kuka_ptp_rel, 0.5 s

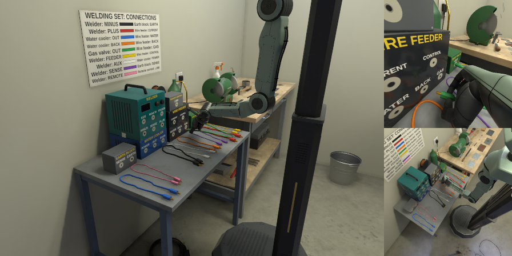R joints 14 -4 82 -32 -42 89, 559 -167 841, 46 12 -88, 24 -97 -1, 3, tips 21 40 127, 24 70 130, 8 54 76, -14 51 67. Torso joints 836. Base. Camera -163 1213 1480, 43 -83 -37, -89 -46 0

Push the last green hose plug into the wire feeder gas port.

PTP_REL {A1 -0.27, A2 8.21, A3 -10.39, A4 -8.63, A5 -9.54, A6 17.17}
GRIP(0.0)
